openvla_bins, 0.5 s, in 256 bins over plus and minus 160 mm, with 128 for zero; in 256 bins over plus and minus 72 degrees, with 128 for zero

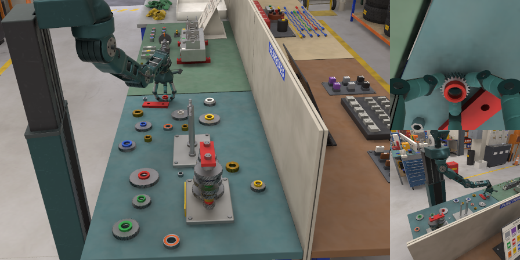R -147 -158 2079, 3 87 49, 1 49 -87, 32, tips 0 -24 152, 21 12 152, -21 12 152. Base. Camera 914, -4 -87 -50

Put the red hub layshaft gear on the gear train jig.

139 132 86 129 134 132 29 128 128 128 128 128 128 128 128 128 128 128 128
